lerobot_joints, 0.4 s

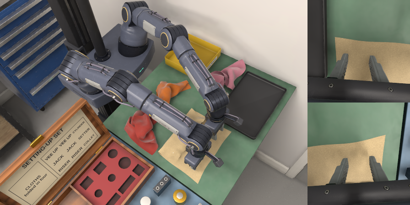R joints -5 71 -12 33 -9 76 4, 684 -191 38, 0 0 -100, 0 -100 0, 42. L joints -22 83 -2 24 -20 75 26, 680 -34 38, 12 0 -99, 0 -100 0, 42. Torso joints 525. Camera 889 -548 1091, -41 38 -83, 78 62 -10
{"right_j1.pos": -5.4, "right_j2.pos": 71.4, "right_j3.pos": -12.0, "right_j4.pos": 33.4, "right_j5.pos": -8.9, "right_j6.pos": 76.3, "right_j7.pos": 3.7, "right_grip.pos": 38, "left_j1.pos": -22.1, "left_j2.pos": 82.7, "left_j3.pos": -2.5, "left_j4.pos": 24.2, "left_j5.pos": -19.6, "left_j6.pos": 74.6, "left_j7.pos": 26.2, "left_grip.pos": 38, "t1.pos": 524.8}

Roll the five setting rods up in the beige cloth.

{"right_j1.pos": -3.8, "right_j2.pos": 77.5, "right_j3.pos": -11.7, "right_j4.pos": 21.1, "right_j5.pos": -8.6, "right_j6.pos": 82.1, "right_j7.pos": 2.5, "right_grip.pos": 38, "left_j1.pos": -21.6, "left_j2.pos": 84.4, "left_j3.pos": -3.0, "left_j4.pos": 21.0, "left_j5.pos": -20.1, "left_j6.pos": 73.0, "left_j7.pos": 25.5, "left_grip.pos": 38, "t1.pos": 524.8}
